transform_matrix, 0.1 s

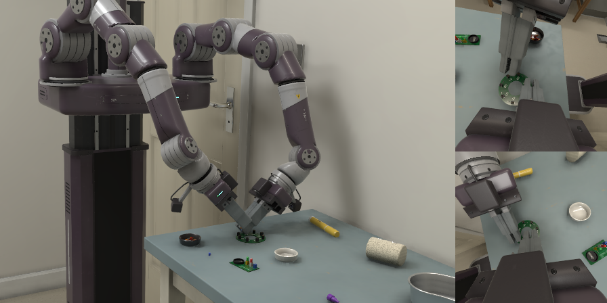R 516 67 51, 16 66 -74, 97 -24 0, 4. L 478 96 20, -5 -72 -69, -100 7 0, 5. Camera 1624 -691 493, -82 53 -21, 53 85 4
right matrix: 0.178 0.971 0.162 0.516 0.714 -0.241 0.658 0.067 0.677 -0.001 -0.736 0.051; gripper: 0.004
left matrix: -0.049 -0.997 -0.051 0.478 -0.690 0.071 -0.720 0.096 0.722 0.000 -0.692 0.020; gripper: 0.005

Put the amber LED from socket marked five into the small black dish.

right matrix: 0.178 0.972 0.157 0.498 0.715 -0.237 0.658 0.016 0.676 -0.004 -0.737 0.050; gripper: 0.000
left matrix: -0.048 -0.997 -0.051 0.478 -0.698 0.071 -0.713 0.096 0.715 0.001 -0.700 0.015; gripper: 0.000
